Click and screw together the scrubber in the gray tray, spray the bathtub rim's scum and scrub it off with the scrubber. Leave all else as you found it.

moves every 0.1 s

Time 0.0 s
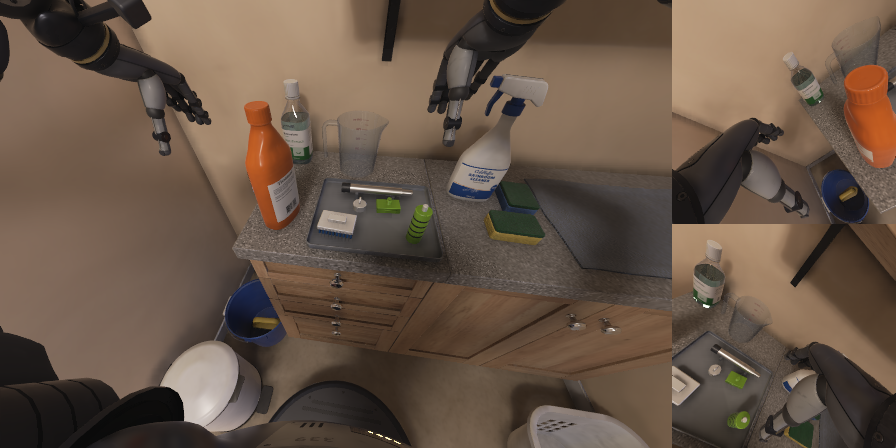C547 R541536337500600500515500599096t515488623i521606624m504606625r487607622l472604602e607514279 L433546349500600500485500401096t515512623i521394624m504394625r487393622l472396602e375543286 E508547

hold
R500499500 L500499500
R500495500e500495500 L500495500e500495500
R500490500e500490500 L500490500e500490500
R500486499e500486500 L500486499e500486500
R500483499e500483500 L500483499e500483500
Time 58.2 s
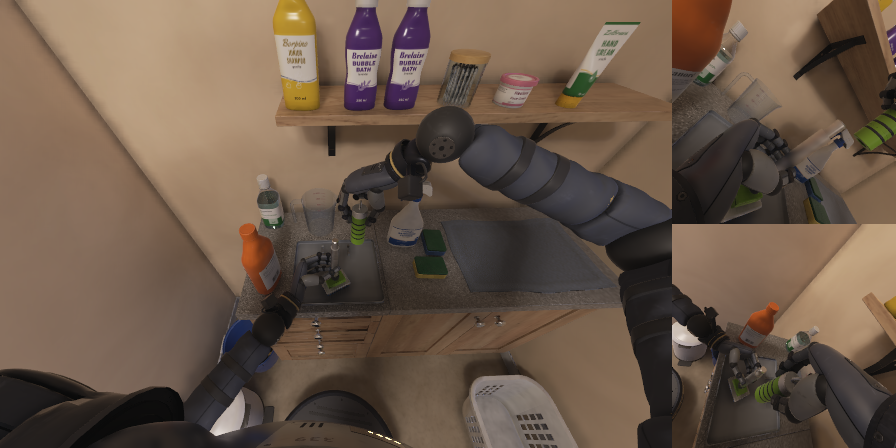C547 R511583332500600500408500540023t515527624i524564625m506566625r490543556l478542551e605557292 L499631333595499532532505405017t515469624i521437625m504438625r488438622l472441609e419629228 E508547

R461495503500493500500e468493521
R465506503e473499516
R482505501
R497502500
hold
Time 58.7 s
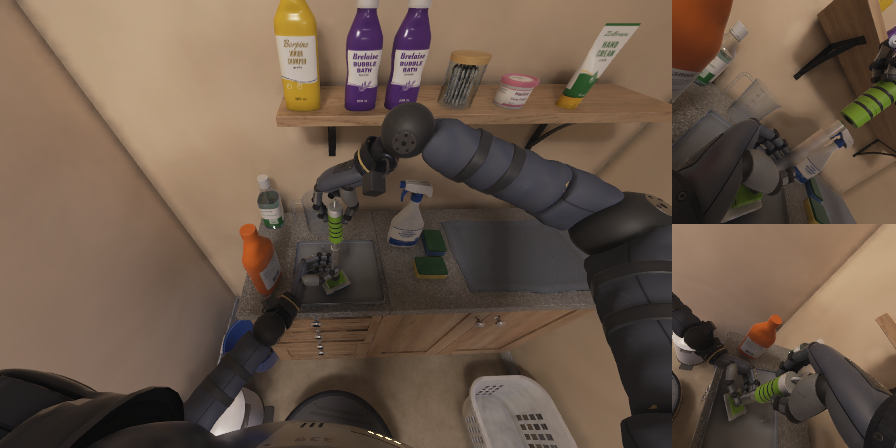C547 R500584333500600500407500537023t515527624i524564625m506566625r490543556l478542551e595556299 L499631333595499532532505405017t515469624i521437625m504438625r488438622l472441609e419629228 E508547

hold
hold
hold
R500500501
R500500501
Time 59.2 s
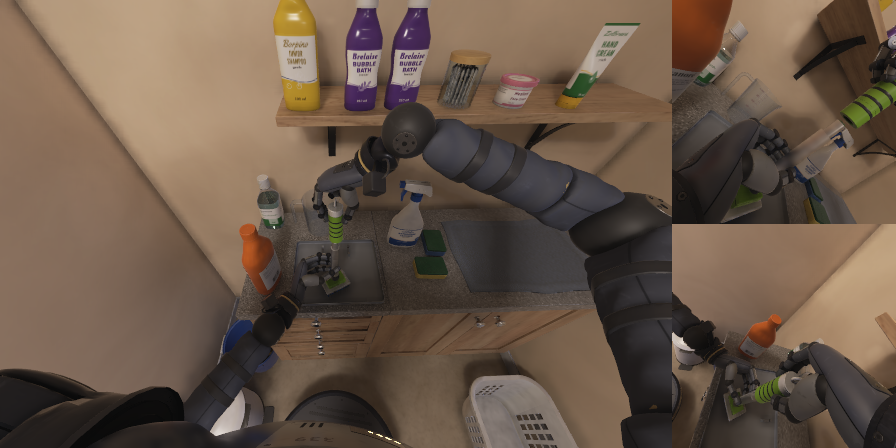C547 R500584333500600500407500537023t515527624i524564625m506566625r490543556l478542551e595556299 L499631333595499532532505405017t515469624i521437625m504438625r488438622l472441609e419629228 E508547

hold
hold
hold
R500501500
R500503499501499501500
R500505499501499502500
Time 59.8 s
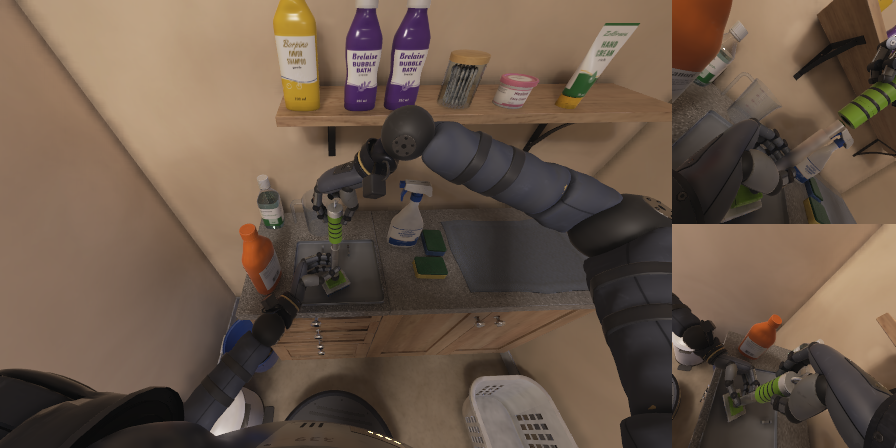C547 R500585333499600501407499536023t515527624i524564625m506566625r490543556l478542551e595557299 L499631333595499532532505405017t515469624i521437625m504438625r488438622l472441609e419629228 E508547

R500506499
R500506500
R500506500
R500506500
R500505499
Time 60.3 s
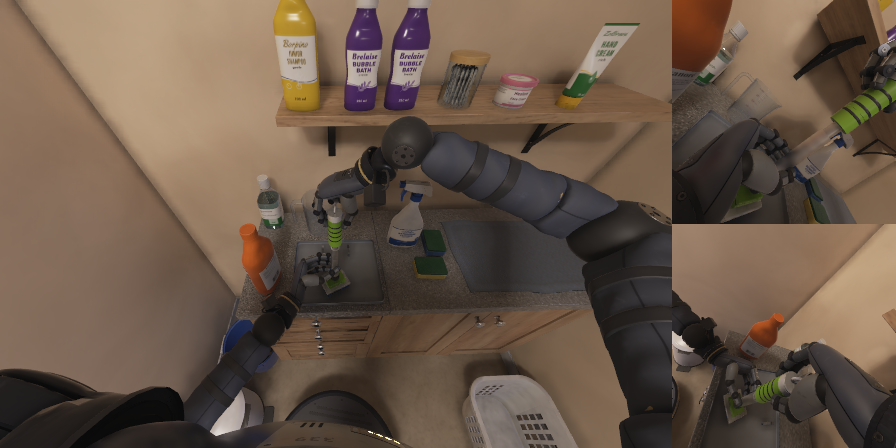C547 R500589333498600501407498536023t515527624i524564625m506566625r490543556l478542551e596559298 L499631333595499532532505405017t515469624i521437625m504438625r488438622l472441609e419629228 E508547

R500505500
R500505500
R500506500
R500506500
R500506500
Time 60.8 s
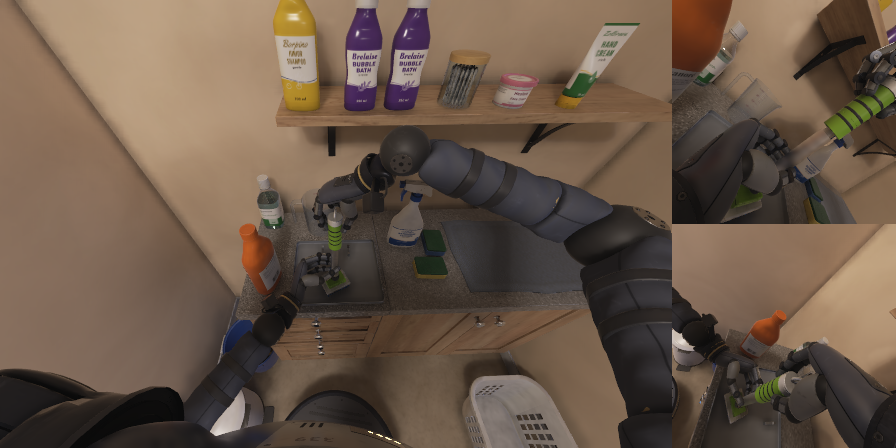C547 R500592333499600501407498536023t515527624i524564625m506566625r490543556l478542551e596561298 L499631333595499532532505405017t515469624i521437625m504438625r488438622l472441609e419629228 E508547

R500505500
R500505500
hold
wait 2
R501502500
R501505500
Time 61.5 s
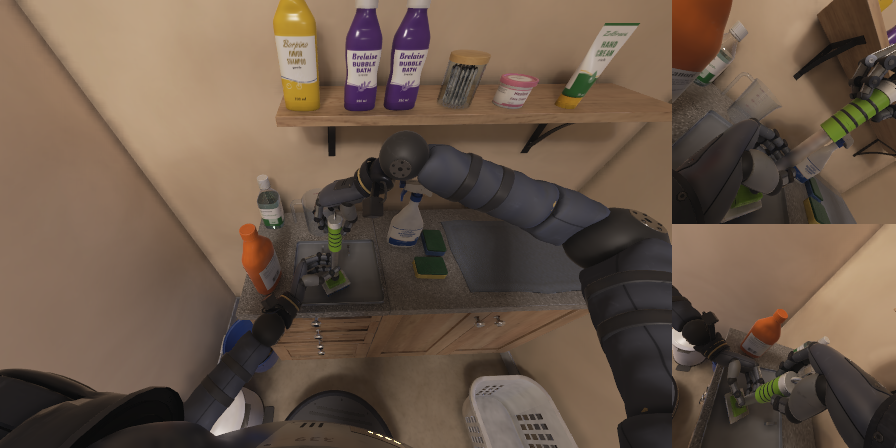C547 R500593333498600501407498536023t515527624i524564625m506566625r490543556l478542551e596562298 L499631333595499532532505405017t515469624i521437625m504438625r488438622l472441609e419630228 E508547

R500508500
R500510500
R501513500
R501514501 Lt497482494r500503499
R501516501
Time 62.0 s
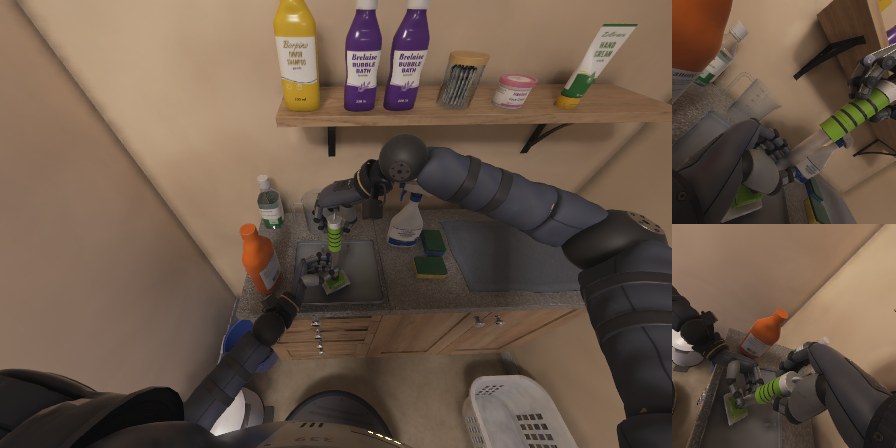C547 R499594334498600502407497536023t515526623i524564624m506565624r490543556l478542551e596563298 L499631334595499532532505405017t515468624i521437625m504437625r487438622l472441609e419630229 E508547

R501517501
R502516500
hold
Rt503530489i498488496m500486495
hold
R500501502500500500500t503529490m500487495
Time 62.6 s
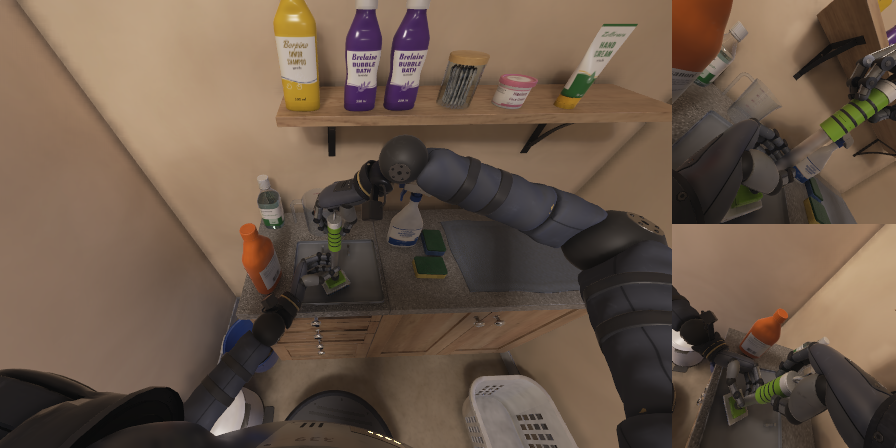C547 R499594334498600502407497536023t515526623i524563624m506565624r490543556l478542551e597563298 L499631334595499532532506405017t515468624i521437625m504437625r487438622l472441609e419630229 E508547

R500500502499500499500t501514497i499494499m500493498
R499501501t500499500i499500500m500499500
R499500499t500498500i500501500m499501500
R500500499t500498500i500503500m500502500
Rt500498500i500504500m500504500
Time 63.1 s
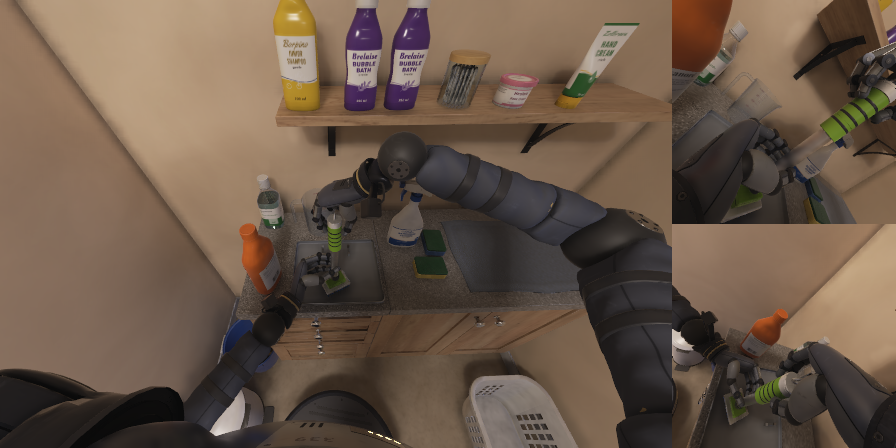C547 R499594333498600502407498536029t515523624i524566625m506567625r490543556l478542551e596562298 L499631333595499532532505405017t515469624i521437625m504438625r487438622l472441609e419629228 E508547

R500500501499501500500t500496500i500507500m500506500r500498502l500499502
R500497500i500507500m500506500r500499504l500499503
R500491500r500498507l501498506
R500487500500499499500m500502501l500499504
R500487500499499499500i500501501r500500504l500500503
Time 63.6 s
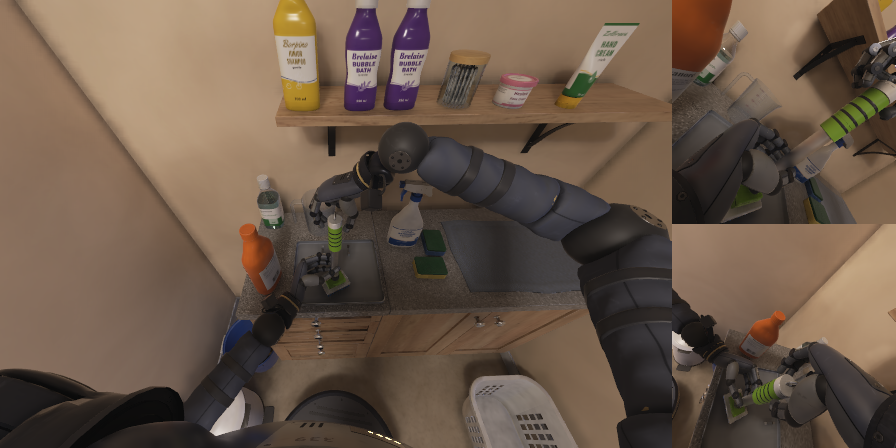C547 R499590333499600501407499536040t515519624i524573625m506574625r490541563l478540556e595560298 L499631333595499532532505405017t515469624i521437625m504438625r487438622l472441609e419629228 E508547

R501487500499500499500r500500502l500500502
R501487501499501499500r500500502
R501487500499500499500
R501488500499500499500r500500502l501500501
R500491500r500499501
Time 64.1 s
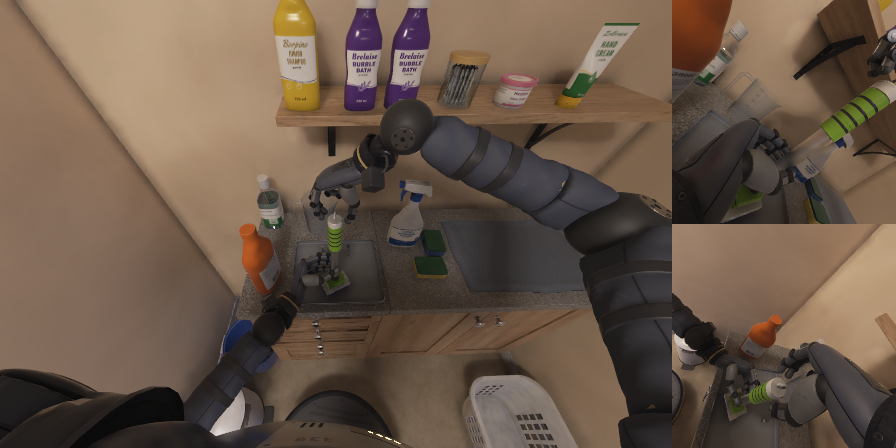C547 R500583333501600499407501537040t515519624i524574626m506574626r490541566l479540558e594556299 L499631333595499532532505405017t515469624i521437625m504438625r487438622l472441609e419629228 E508547

R500495500
R500499500l500499501
hold
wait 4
R501500500
hold
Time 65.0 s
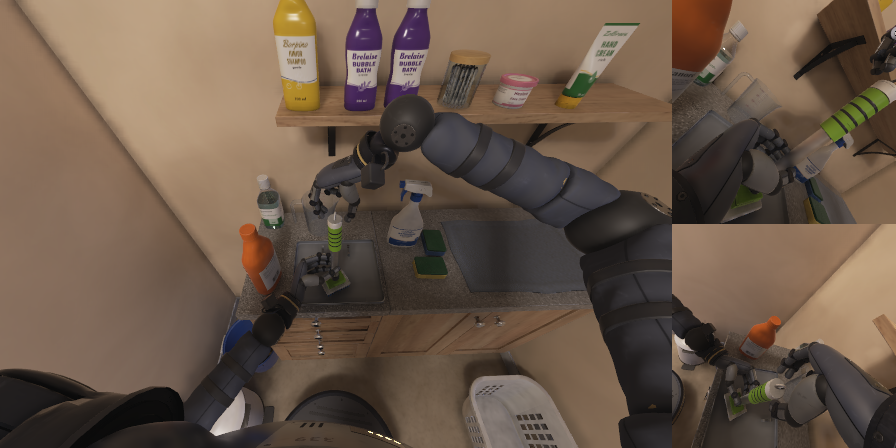C547 R500583333501600499407501537040t515519624i524574626m506574626r490540566l479539559e594556300 L499631333595499532532505405017t515469624i521437625m504438625r487438622l472441609e419629228 E508547

hold
Ri500498500m500499500
Rt500504501i500494500m500494500
Ri500494500
Rt500504501i500493500m500494500
Rt500505500i500493500m500494500
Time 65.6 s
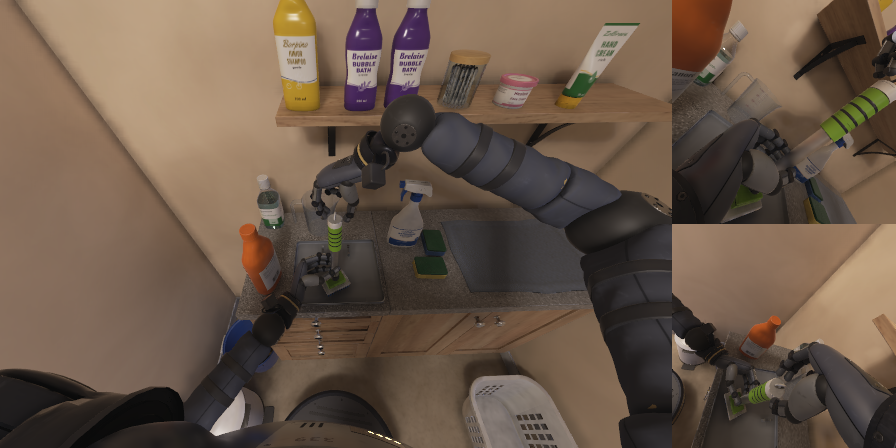C547 R500583333501600499407501537031t515522625i524567626m506568626r490540566l479539559e594556299 L499631333595499532532505405017t515469624i521437625m504438625r487438622l472441609e419629228 E508547

Rt500506500i500493500m500494500
Rt500506500i499493500m500494500
Rt500506500i499493500m500494500
Rt500506500i500493500m500494500
Rt500506499i500493499m500494499
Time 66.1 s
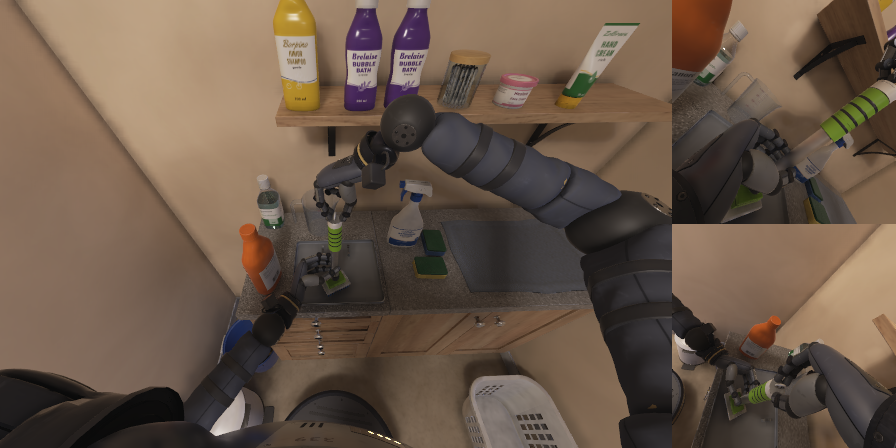C547 R500583333501600499407501537012t515531625i524556626m506559626r490540566l479539559e594556300 L499631333595499532532505405017t515469624i521437625m504438625r487438622l472441609e419629228 E508547

Rt500506499i500494499m500494499
Rt500506500m500495500
R500502500t500504500m500495500
R500504500t500501500m500500499
R500507499t501505498i499497499m500498498r500500499l500500499
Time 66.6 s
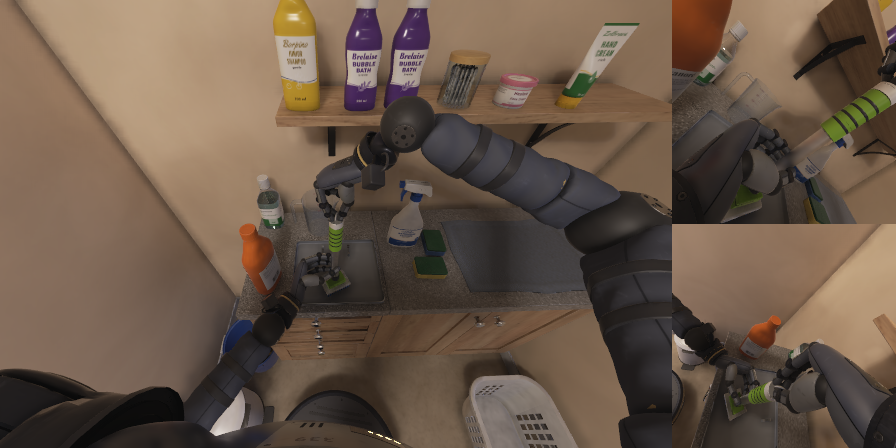C547 R500583333501600499407501537000t515536625i524551625m506552625r490540566l479539559e594556300 L499631333595499532532505405017t515469624i521437625m504438625r487438622l472441609e419629228 E508547

R501509499t501511496i498495498m500497498r500500497l501500497
R501511500t502514495i498494498m500495498
R502514501r500500497l501501497
R502516501i499493498m499495498r500500497l501501497
R503518501t502513496r500500497
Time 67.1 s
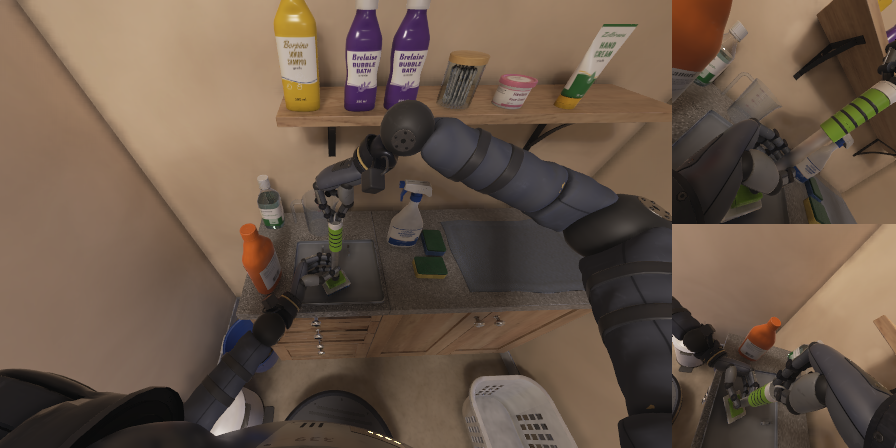C547 R499584333499600500407499537000t515538624i523550625m506551624r490540562l479540555e594557300 L499631334595499532532505405017t515468624i521437625m504437625r487438622l472441609e420630229 E508547

Rr500500497l500500498
R503519501
Rr500501497l500500498
R503520501
Lt497483494i499511496m501506498
Rr499501499l500501499
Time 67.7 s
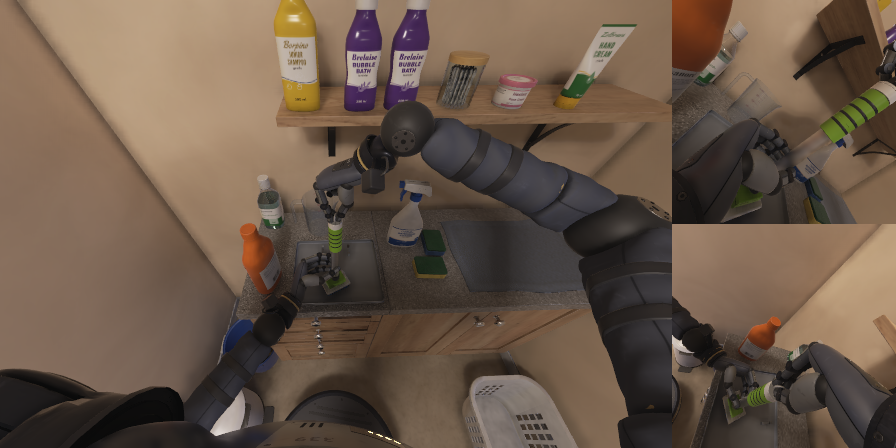C547 R499584334499600500407499537000t515538624i524550625m506551624r491541557l479540552e594557300 L499631334595499532532506405017t514469624i521437625m504437625r487438622l472441609e420630229 E508547

R503521501
hold
Rr500501499l500501499
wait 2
R500500502t501509497i499495498m500496498r500501500
R500499501t500503499i500499499m500499499r499500500
R499499501t500499500i500501500m500501500r500499500
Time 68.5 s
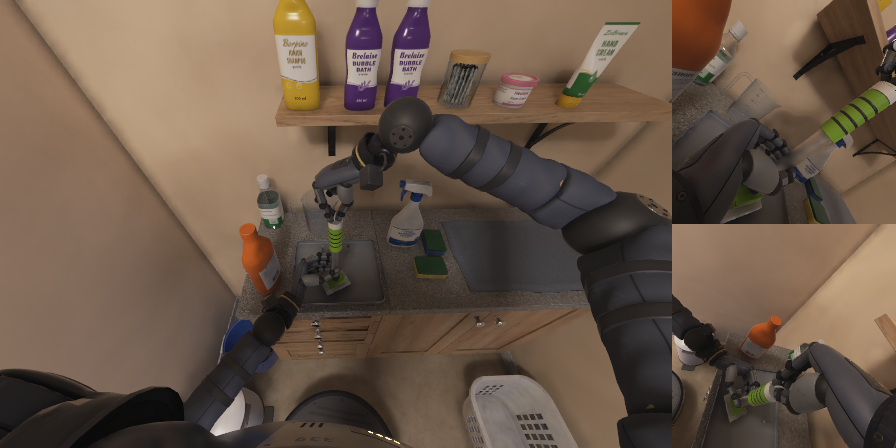C547 R499583333501600498407501537000t515537624i524550625m506552624r490542556l478542551e594556299 L499631333595499532532505405017t514469624i520438625m505438625r487439621l472441609e419629228 E508547

Rt500498500i500503500m500502500r500499500
Rt501497500i500503500m500503500 Lt498481494i500510497
Rt501496500i500505500m500505500r500500501l500500501
Rt500488500i500516500m500514500r500499504l500498504
Rt500482500i501522500m500520501r500499503l500499503
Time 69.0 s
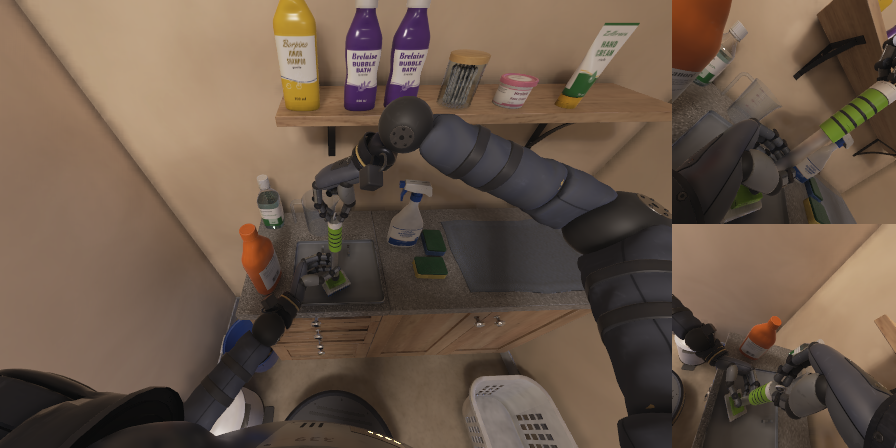C547 R499583333501600499407501537019t515528624i524561625m506562625r490541559l478540553e594556300 L499631333595499532532505405017t514469624i521437625m505438625r487438622l472441609e419629228 E508547

Rt500487500i500518500r500499506l501498505
Rl501500503
R500500500500501500500i499503500l500500503
R500501500r500500502l500500502
R500506500r500500502
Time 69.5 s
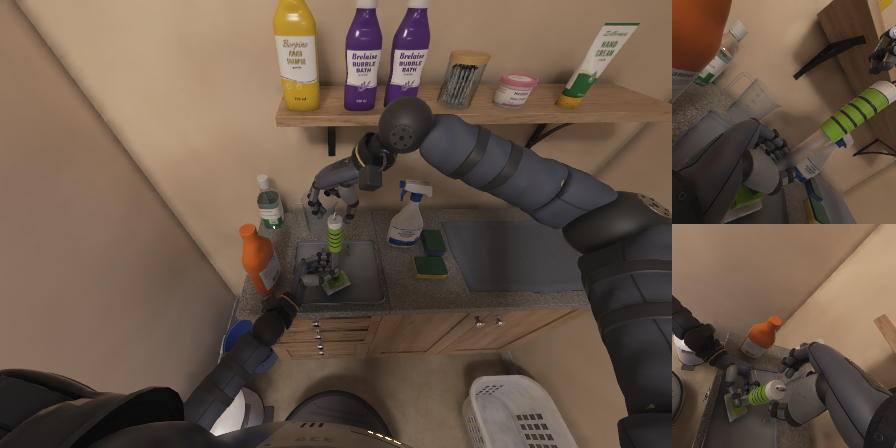C547 R499583333501600499407501538042t515518624i524575625m506575626r490540564l478540558e594556300 L499631333595499532532505405017t514469624i521437625m505438625r487438622l472441609e419629228 E508547

R501511500r500500502l500500501
R501513500l501500501
R501513500
R501512500501499500500
R501512500
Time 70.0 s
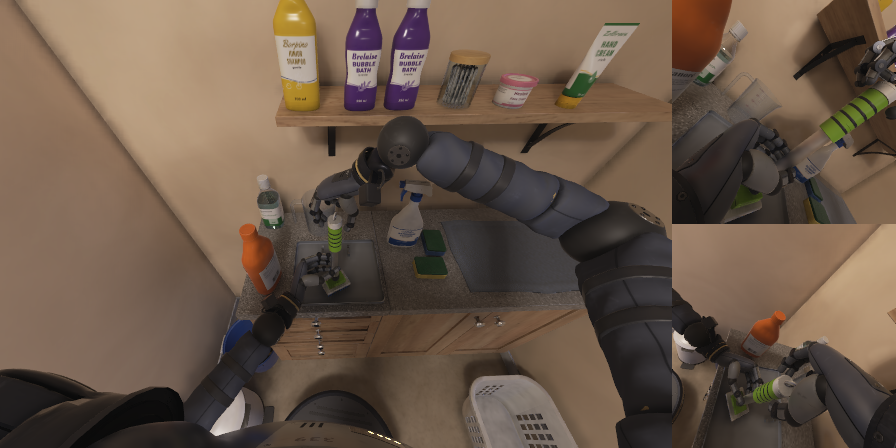C547 R500590333501600500407501537042t515518624i524575625m506575626r490540566l479540559e594560299 L499631333595499532532505405017t514469624i521437625m505438625r487438622l472441609e419629228 E508547

R502513500
R502512500
R501507500
hold
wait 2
Rt500505500i500495500m500495500
